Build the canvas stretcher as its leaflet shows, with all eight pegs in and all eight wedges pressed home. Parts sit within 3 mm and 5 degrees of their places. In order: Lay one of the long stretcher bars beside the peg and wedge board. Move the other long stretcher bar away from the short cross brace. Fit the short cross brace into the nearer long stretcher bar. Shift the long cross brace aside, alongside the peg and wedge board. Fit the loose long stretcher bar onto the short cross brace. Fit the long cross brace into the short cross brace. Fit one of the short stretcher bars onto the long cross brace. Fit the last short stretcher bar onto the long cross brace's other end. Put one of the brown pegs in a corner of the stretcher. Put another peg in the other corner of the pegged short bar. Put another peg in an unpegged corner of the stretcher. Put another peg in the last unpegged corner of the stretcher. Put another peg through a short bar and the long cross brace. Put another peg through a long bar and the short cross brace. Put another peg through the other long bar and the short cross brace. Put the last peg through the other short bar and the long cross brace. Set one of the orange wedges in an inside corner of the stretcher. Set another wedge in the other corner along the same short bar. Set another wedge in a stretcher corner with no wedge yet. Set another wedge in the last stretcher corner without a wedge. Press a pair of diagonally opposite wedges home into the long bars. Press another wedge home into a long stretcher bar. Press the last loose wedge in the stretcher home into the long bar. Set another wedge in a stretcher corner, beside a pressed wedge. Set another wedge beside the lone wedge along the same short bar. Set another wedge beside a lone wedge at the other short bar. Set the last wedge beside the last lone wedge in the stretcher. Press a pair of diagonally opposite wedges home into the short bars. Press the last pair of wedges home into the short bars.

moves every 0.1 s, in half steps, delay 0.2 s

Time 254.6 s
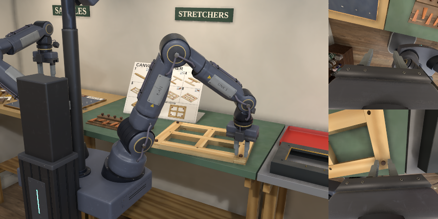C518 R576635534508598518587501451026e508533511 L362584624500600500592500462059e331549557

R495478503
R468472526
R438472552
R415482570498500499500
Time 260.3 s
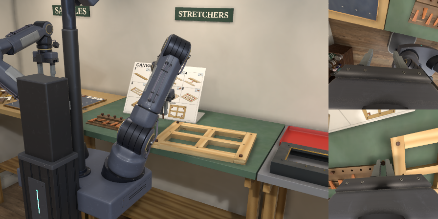C518 R507624620508599515588500452013e513536538 L362584624500600500592500462059e331549557

R619500464
R619500464
R619500464
R620500465
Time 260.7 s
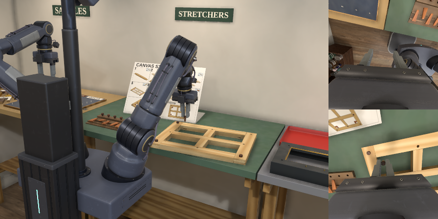C518 R533624613508598515588500452013e517537532 L362584624500600500592500462059e331549557

R618500466
R618498466
R619498464
R618500466e543532505
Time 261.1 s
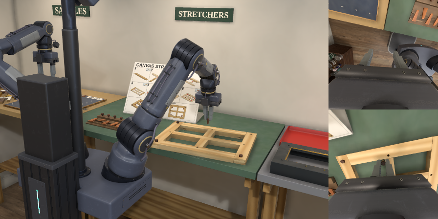C518 R560624605508599515588500452013e523541530 L362584624500600500592500462059e331549557

R615500466e547538506
R615500466
R601506470
R584514474
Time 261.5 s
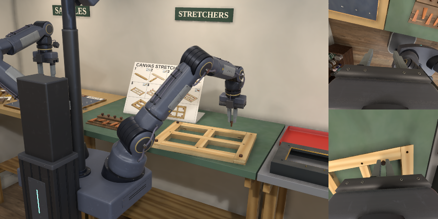C518 R585624598508599515588500452013e532549532 L362584624500600500592500462059e331549557

R557518482
R523520491
R503516497
hold
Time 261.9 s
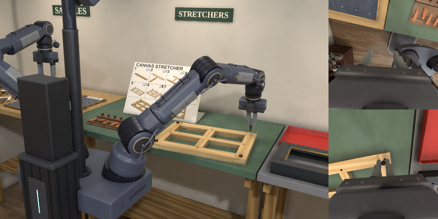C518 R602627593508598515588500452013e539556534 L363584624500600500592500462059e331549557

hold
hold
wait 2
R496498502
hold
